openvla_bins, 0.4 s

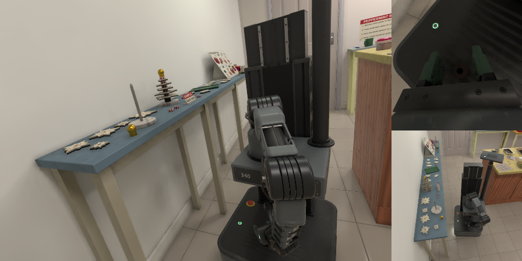R 290 422 836, -4 26 97, 97 -24 10, 51. Base. Camera 1042, -20 -93 -32

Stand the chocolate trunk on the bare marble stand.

132 149 131 128 128 128 137 128 128 128
